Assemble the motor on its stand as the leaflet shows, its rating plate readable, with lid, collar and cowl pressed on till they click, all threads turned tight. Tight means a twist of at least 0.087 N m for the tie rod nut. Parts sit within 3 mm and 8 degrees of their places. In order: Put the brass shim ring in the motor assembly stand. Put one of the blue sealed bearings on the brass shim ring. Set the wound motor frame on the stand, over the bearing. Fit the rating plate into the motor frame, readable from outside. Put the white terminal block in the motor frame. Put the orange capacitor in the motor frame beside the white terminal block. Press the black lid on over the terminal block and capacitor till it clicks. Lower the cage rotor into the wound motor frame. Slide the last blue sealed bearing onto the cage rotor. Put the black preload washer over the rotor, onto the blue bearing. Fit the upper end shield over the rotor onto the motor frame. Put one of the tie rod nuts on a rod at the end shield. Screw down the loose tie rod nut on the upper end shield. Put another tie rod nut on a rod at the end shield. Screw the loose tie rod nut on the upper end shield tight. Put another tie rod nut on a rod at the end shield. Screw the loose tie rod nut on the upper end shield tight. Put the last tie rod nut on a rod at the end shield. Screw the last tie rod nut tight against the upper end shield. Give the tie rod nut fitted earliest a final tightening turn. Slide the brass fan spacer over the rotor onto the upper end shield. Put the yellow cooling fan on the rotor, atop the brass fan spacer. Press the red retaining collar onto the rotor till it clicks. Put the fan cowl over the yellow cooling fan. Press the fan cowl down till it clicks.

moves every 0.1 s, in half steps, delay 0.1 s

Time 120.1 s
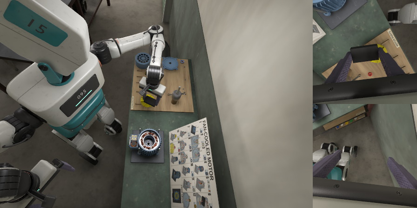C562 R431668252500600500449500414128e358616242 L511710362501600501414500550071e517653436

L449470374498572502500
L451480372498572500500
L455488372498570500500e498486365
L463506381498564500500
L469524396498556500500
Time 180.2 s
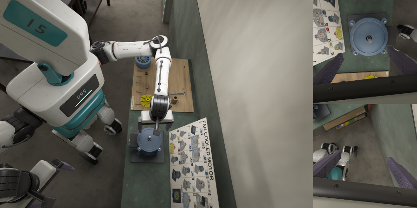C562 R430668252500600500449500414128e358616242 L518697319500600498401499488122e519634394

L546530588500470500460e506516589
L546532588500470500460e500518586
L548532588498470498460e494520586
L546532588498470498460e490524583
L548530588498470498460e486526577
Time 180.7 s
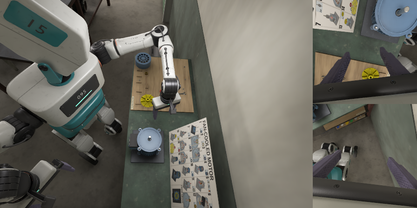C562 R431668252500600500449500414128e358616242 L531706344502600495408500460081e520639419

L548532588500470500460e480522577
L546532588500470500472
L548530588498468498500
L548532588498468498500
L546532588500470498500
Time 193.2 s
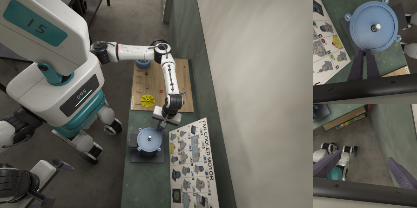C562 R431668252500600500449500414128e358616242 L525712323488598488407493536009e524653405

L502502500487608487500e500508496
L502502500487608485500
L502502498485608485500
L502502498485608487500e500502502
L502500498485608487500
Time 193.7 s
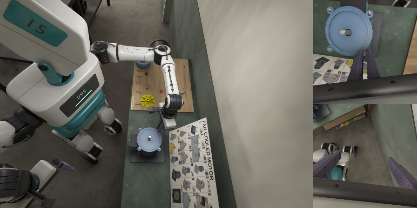C562 R430668252500600500449500414128e358616242 L525712323487598488484510598009e524656404

L502500498485608485500
L502500498485608485500
L502500498485602487510e500502504
L502500498489582489500
L502500498492558493500
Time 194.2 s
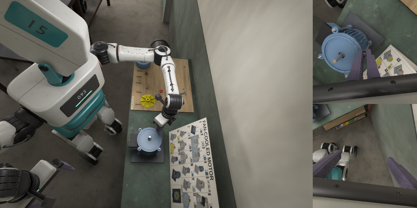C562 R430668252500600500449500414128e358616242 L525712323488599488574517565009e524657404

L500500498494528498500
L498500500498502500500
L500500500502484500500
L500500500504466504500
L500500500507434509500
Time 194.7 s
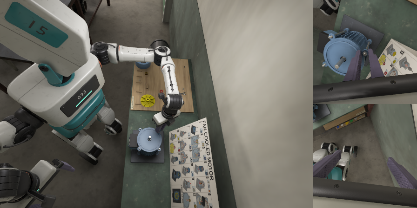C562 R430668252500600500449500414128e358617243 L525712322488599488581517557019e524658404

L500500500511408511500e500490502
L500500500513398513500
L500500500513396513500
L500502500513396513500
L500500500513396513500e500492498
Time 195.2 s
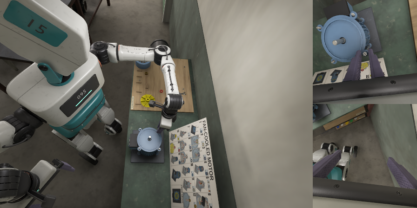C562 R430668252500600500449500414128e358616242 L525712323488598488504513599019e524657405

L500500500513396513500
L500500500513394513500e500490498
L500500500513394513500
L500500500513396513500e498486504
L500500500513396513500
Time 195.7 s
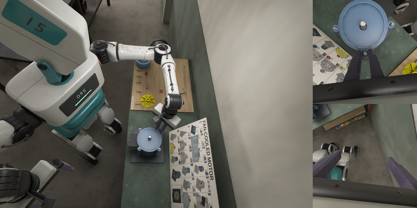C562 R431668252500600500449500414128e357615242 L525712322488599488418497557019e524655405

L500498500513396513500
L500498500513396513500
L500500500513396513500e500492500
L500500500513396513500
L500502500511396513500e500490500
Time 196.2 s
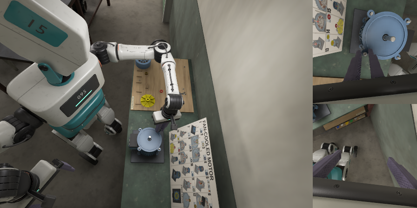C562 R431668252500600500449500414128e358616242 L525712322488599488410484460019e523652405

L500502500511396513500
L500498500513396513500e498486502
L500500500513396515500
L500500500513396513500
L500500500513396513500e498486502
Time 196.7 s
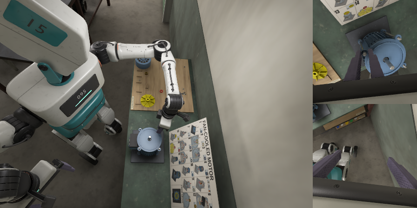C562 R430668252500600500449500414128e358616242 L525712322488598488487486402019e523649405

L500500500513396513500
L500500500513396513500
L500500500511400513488
L500500500509418509500e498488500
L500500500508442507500
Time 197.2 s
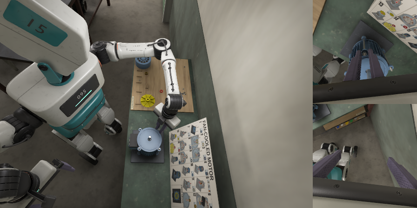C562 R431668252500600500449500414128e358616242 L525712322488598488575501433019e523647405

L500498500504472504500
L500498498500492502500
hold
hold
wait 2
L500498498498520498500
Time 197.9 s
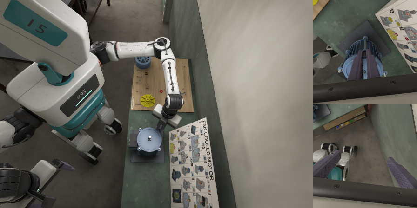C562 R431668252500600500449500414128e358616242 L525712323488598488586505449009e522645405

L500498498494544494500
L500500498489574491500e502508502
L500500498487600489500
L500500498485612487500
L500500498485614485500e500508504
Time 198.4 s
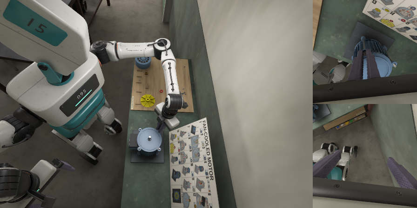C562 R431668252500600500449500414128e358616242 L525712323487598488548496412009e523647405

L500500498485614485500
L500500498485614485500
L500500498485612487500
L500500498485612487500e502510500
L500500498483614487500
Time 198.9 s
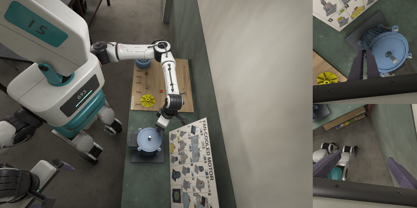C562 R431668252500600500449500414128e358616242 L525712323488599489445483418009e523651405

L500500498483614485500e502508502
L500500498485614485500
L500500498485614487500
L500500498485612487500e500508500
L500500498485612485500
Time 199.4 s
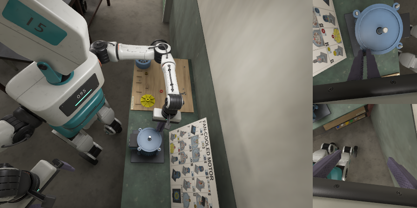C562 R430668252500600500449500414128e358615242 L525712323487599488402489515009e524654405

L500500498485614485500
L500500498485614487500e500504500
L500502498485612487500
L500502498485612485500
L500502498485614485500
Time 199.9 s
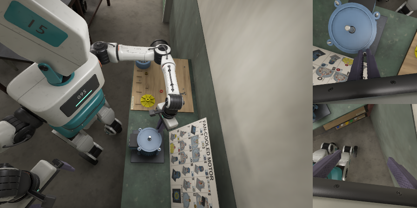C562 R430668252500600500449500414128e358616242 L525712323487598488467507594009e524655404

L500502498485614487500e500504504
L500502498485612487500
L500502498485608487510
L500502498487588489500
L500502498490562493500
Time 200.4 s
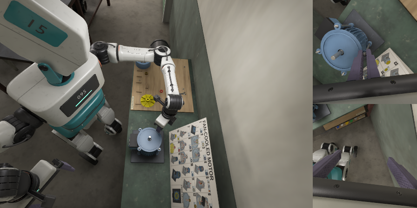C562 R430668252500600500449500414128e358616242 L525712323488599489568517572009e524658404

L500502498494530496500
L500502498498504500500
L500500500502486502500
L500500502504468504500e500490502
L500500502507438509500
